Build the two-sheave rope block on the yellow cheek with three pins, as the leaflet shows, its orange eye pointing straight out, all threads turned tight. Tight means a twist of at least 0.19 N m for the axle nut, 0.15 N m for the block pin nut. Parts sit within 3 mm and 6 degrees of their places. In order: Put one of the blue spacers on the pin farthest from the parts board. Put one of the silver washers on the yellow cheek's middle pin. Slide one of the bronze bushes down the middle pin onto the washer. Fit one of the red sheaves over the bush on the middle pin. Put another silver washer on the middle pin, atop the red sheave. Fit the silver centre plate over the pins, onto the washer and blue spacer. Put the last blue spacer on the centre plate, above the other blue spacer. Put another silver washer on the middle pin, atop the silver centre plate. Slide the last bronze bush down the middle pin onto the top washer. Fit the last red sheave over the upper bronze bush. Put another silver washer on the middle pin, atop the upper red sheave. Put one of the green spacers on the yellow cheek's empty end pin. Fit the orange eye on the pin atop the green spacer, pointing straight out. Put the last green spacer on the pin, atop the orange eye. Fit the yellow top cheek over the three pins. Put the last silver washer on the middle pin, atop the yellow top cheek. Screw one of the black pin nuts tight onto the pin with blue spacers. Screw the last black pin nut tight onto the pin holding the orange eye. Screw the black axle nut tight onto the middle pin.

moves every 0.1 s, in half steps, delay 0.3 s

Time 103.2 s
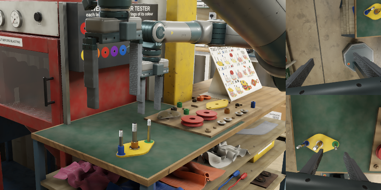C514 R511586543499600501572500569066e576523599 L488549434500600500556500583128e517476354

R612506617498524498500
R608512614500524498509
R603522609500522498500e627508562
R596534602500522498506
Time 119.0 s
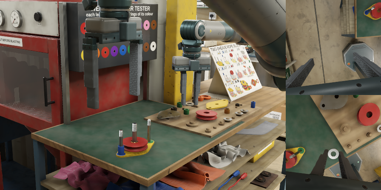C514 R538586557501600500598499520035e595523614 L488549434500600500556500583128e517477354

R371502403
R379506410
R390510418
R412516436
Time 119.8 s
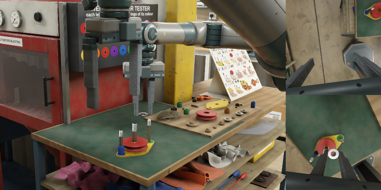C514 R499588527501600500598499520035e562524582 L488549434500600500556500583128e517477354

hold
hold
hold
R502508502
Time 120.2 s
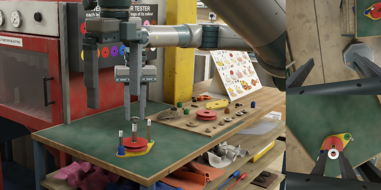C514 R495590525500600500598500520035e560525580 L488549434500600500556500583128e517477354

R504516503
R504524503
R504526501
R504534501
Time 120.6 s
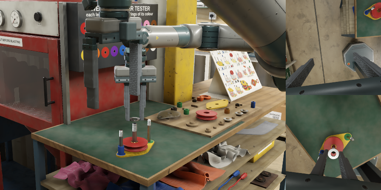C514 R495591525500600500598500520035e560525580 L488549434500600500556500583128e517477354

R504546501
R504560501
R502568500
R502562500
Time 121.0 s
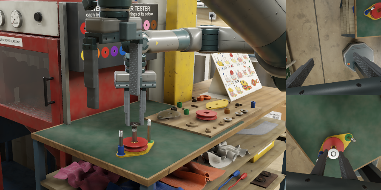C514 R495596525500600500598500520035e560529580 L488549434500600500556500583128e517477354

R502552500500500502511
R502530500
hold
hold
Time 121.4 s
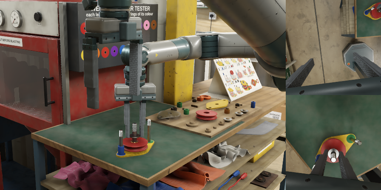C514 R495606525500600500598500520045e561534580 L488549434500600500556500583128e517477354

hold
hold
R502482500
R504464503500502500503
R506434511500504500500
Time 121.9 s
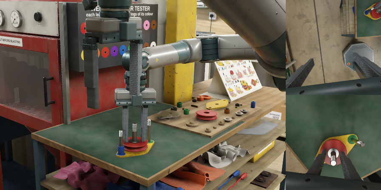C514 R495609525500600500598500520046e561536580 L488549434500600500556500583128e517477354

R512414524500508500505
R524404551500514500500
R533408577500522500509
R545426605500528500500
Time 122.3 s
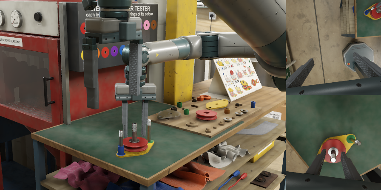C514 R495603526500600500598500519054e561533581 L488549434500600500556500583128e517477354

R554448625500534500509
R559468640500538498500
R562482649500542498509
R563492651500544498500
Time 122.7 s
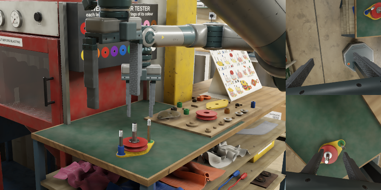C514 R501588541499600500600501504072e570524593 L488549434500600500556500583128e517477354

R563496653500544500508
R565498653500542500500
R565500653500542500509
R564504649500542498500
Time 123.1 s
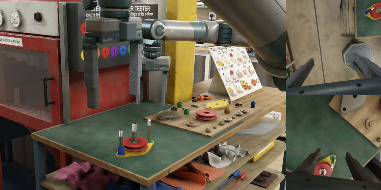C514 R509586562500600500599500484089e581523604 L488549434500600500556500583128e517477354

R562510647500542498507
R557522640500538500500e580506542
R555534631500536500505
R547552614502532500500
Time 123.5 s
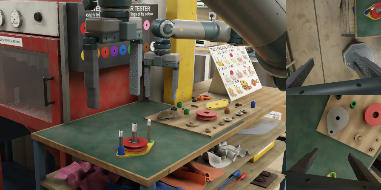C514 R520587589500600500591500459105e600524617 L488549434500600500556500583128e517477354

R541566592502526500500
R528568564502518500500
R518562536
R509540516
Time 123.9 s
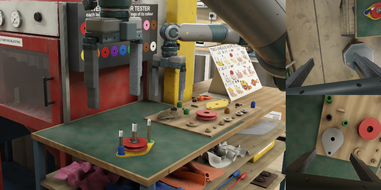C514 R527594608500600500582500442110e611527622 L489549434500600500556500583128e517477354

hold
R502506500
hold
hold
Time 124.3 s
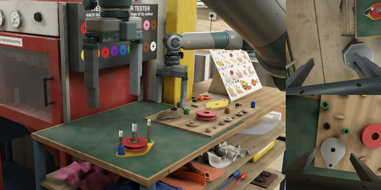C514 R529602613500600500579500439110e614531623 L488549434500600500556500583128e517477354

R500510500
R500522500500502500500
R500536498
R500542498
R500540498500500500500
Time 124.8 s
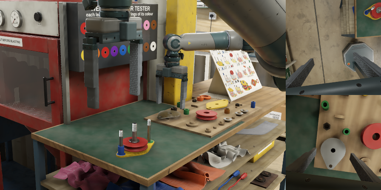C514 R529603613500600500579500439110e614532623 L488549434500600500556500583128e517477354

R502534500
hold
R504512501
hold
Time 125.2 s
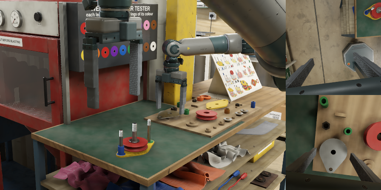C514 R529610612500600500579500439110e613535622 L488549434500600500556500583128e517477354

R502500500500500500476
hold
hold
hold
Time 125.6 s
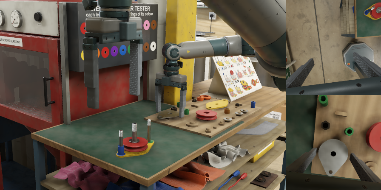C514 R529612612500600500579500439110e613536622 L488549434500600500556500583128e517477354

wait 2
R502482498
R502462498
R499430494
R496406485
R488392463
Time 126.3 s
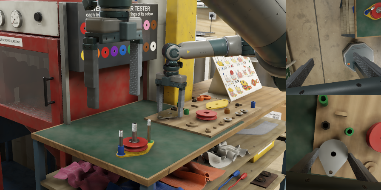C514 R529612612501600500579500439095e613536622 L488549434500600500556500583128e517477354

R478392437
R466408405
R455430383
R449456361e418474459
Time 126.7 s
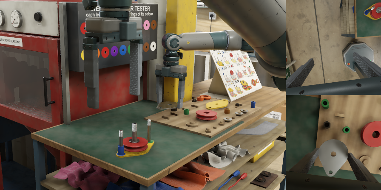C514 R528598609500600500579500439095e611528622 L489549434500600500556500583128e517477354

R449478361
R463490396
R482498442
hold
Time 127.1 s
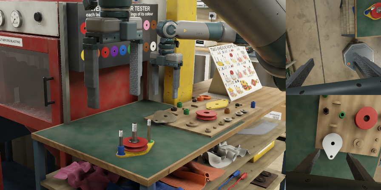C514 R521587594500600501579500439086e603524619 L488549434500600500556500583128e517477354

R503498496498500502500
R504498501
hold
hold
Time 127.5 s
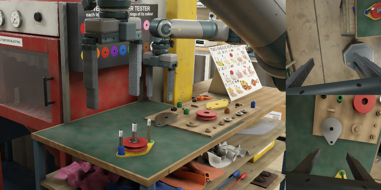C514 R517586581501600501579500439086e595523614 L488549434500600500556500583128e517477354

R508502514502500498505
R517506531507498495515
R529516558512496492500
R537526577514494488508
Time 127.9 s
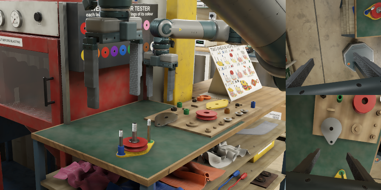C514 R517586581500600500579500439086e595523614 L488549434500600500556500583128e517477354

R540542586514494488500
R538556584514494488500
R530560560510496492500
R520556538507498493500
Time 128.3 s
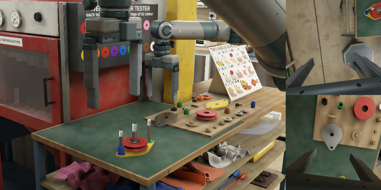C514 R520588588504600505580500440109e597523615 L488549434500600500556500583128e517477354

R511538518
hold
hold
hold
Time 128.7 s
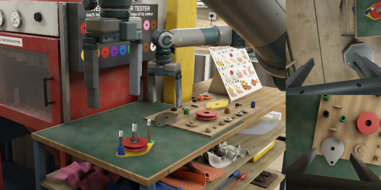C514 R524598599510599511581499442109e599527617 L488549434500600500556500583128e517477354

hold
hold
hold
R502514500504498501500
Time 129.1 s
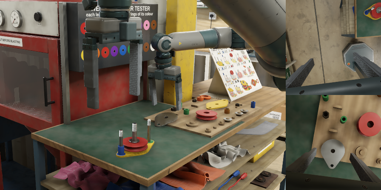C514 R525600600510599512581499442109e599528617 L488549434500600500556500583128e517477354

R502528500506498501500
R502546500
R502550502504500501500
R502550502
R504546501
R504532501500500500500
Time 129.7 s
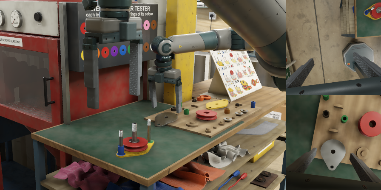C514 R525604600510599514582500443109e599529616 L488549434500600500556500583128e517477354

hold
R502504500
R502500500500500500477
hold
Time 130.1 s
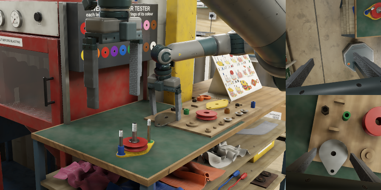C514 R525612600510598515582500442109e599534616 L488549434500600500556500583128e517477354

hold
hold
hold
hold
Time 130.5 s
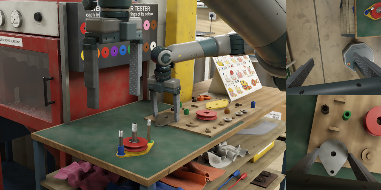C514 R525612600510598515582500443095e598534616 L488549434500600500556500583128e517477354

R502482500
R502462498
R503430496
R500406490
R493390472498502502500
R483388448497502504500
R470400418495504505500
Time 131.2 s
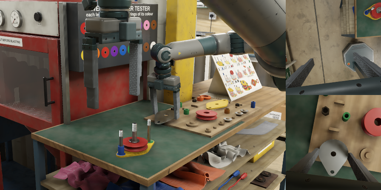C514 R525608600510598515582500442095e598532616 L488549434500600500556500583128e517477354

R458422391495506505500
R449446370493508507500e427472451
R446468357491508507500
R443482348490508508500
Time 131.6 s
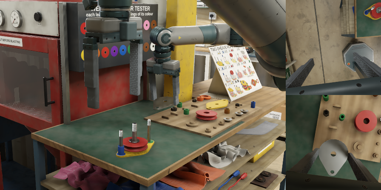C514 R521590591508599513581501441095e593522613 L488549434500600500556500583128e517477354

R442492344488508508500
R440494342490508508500
R442496344490510508500
R446496353491508507500
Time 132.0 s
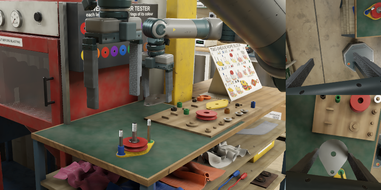C514 R512585569506599509578501438095e581520604 L488549434500600500556500583128e517477354

R452498368491508507500
R461498394493506507500
R473498422495504505500
R485496455
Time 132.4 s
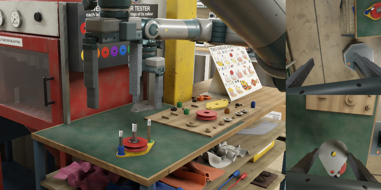C514 R502585544502600504575501434095e568521591 L488549434500600500556500583128e517477354

hold
R499496494498500502500
hold
hold
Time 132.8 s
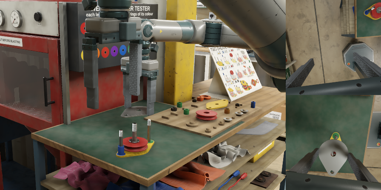C514 R498585532500600501573501432095e564522585 L488549434500600500556500583128e517477354

R504496501
R501496492
R494498477498502502500
R489502468497502504500
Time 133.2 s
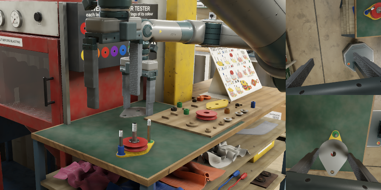C514 R497585531500600500573500432095e564522585 L488549434500600500556500583128e517477354

R489510468
R494516477
R498524487
R501530494
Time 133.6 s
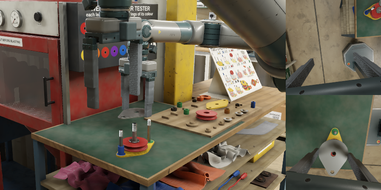C514 R496585528499600499573500432095e562522583 L488549434500600500556500583128e517477354

R502532498500500502500
R504532501
R504526501
R504522501
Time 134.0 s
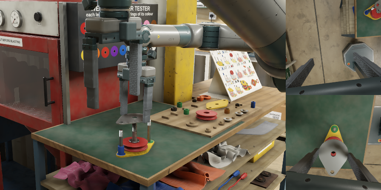C514 R495590525498600499573501431095e561526582 L488549434500600500556500583128e517477354

R504520501
R504516501
hold
hold
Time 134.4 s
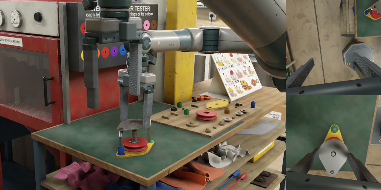C514 R495595525498600499573501431095e561528582 L488549434500600500556500583128e517477354

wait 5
R504494501
hold
hold
R504508501
R504522501
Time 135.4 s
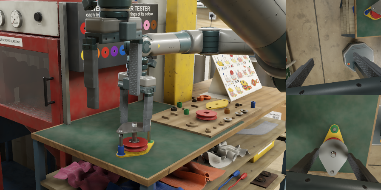C514 R495596526498600499573501431095e562529582 L488549434500600500556500583128e517477354

R504540501
R504550501
R504548501
R504540501500500500511
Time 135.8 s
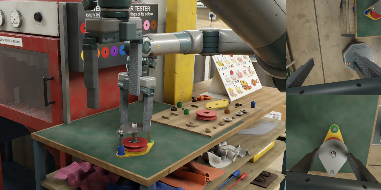C514 R495598526498600499573501431095e562531582 L488549434500600500556500583128e517477354

R504524501
hold
hold
hold
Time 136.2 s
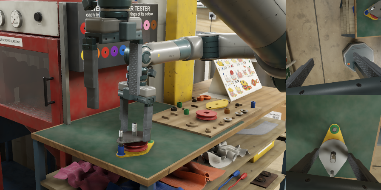C514 R495606526498600499573501431106e562535582 L488549434500600500556500583128e517477354

hold
R504482501
R506462503500500500497
R516434513
R530416525500500500495
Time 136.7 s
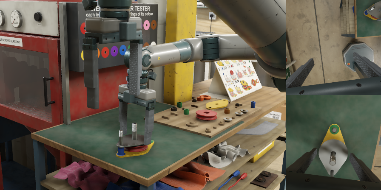C514 R496607526498600499573501431106e562535582 L488549434500600500556500583128e517477354

R556416552
R580428575500500500495
R603452597
R616472607498500498495
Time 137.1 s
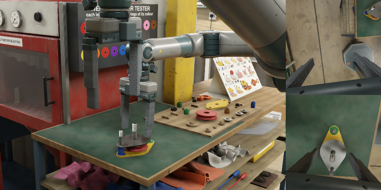C514 R498597528497600499573501431100e565529586 L488549434500600500556500583128e517477354

R622486614
R626494617501500496494
R628498617
R628500617500500498495
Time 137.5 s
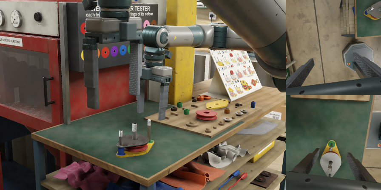C514 R513590543497600499573501431090e580526603 L488549434500600500556500583128e517477354

R628500617500500498500
R628500617500500498495e652496571
R626500617
R626498617500500498495
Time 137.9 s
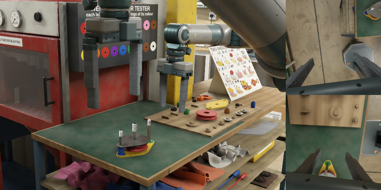C514 R532589561498600499573501432079e602527618 L488549434500600500556500583128e517477354

R626498617
R626498617500500498494
R626498617
R626498617501500496495e661492509
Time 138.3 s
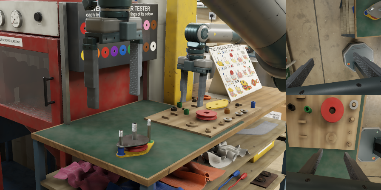C514 R552589580498600499573501432069e628526627 L488549434500600500556500583128e517477354

R626498615
R624498615500500498495
R624498615
R624498617502500498495
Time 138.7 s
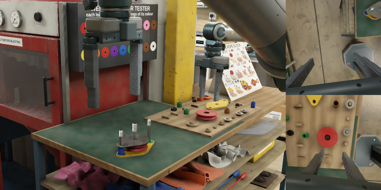C514 R572589599499600499573500432058e655526630 L489549434500600500556500583128e517477354

R624498617
R624500615502500498495
R622502614
R621504612502502498495
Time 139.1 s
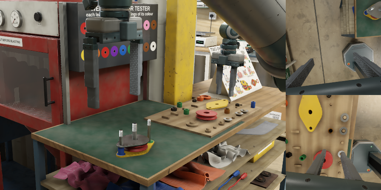C514 R589589615499600499573500432048e674526627 L489549434500600500556500583128e517477354

R617510609
R612520603502500498497
R602534593
R590546580
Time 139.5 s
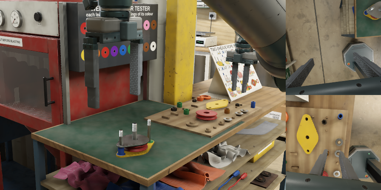C514 R608590634499600499573500432038e692525622 L489549434500600500556500583128e517477354

R565552558
R541552535
R520536516
hold
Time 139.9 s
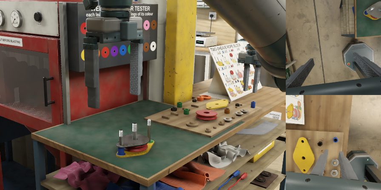C514 R624594650500600499573500432035e703525617 L489549435500600500556500583128e517477354

hold
hold
hold
hold
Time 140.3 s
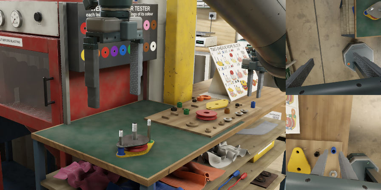C514 R629601655500600500573500432035e705526615 L489549435500600500556500583128e517477354

hold
R499498496
hold
hold
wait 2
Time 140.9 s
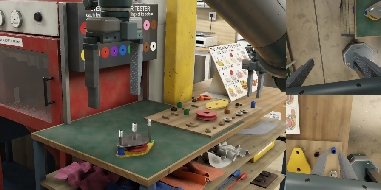C514 R629602654500600500573500432035e705526615 L489549435500600500556500583128e517477354

R500510498
R503524496
R503536496500500498500
R502540498
R500538498
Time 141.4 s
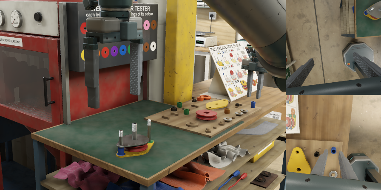C514 R629602654500600500573500432035e705526615 L489549435500600500556500583128e517477354

R500534498
R502522498
R502510498
hold
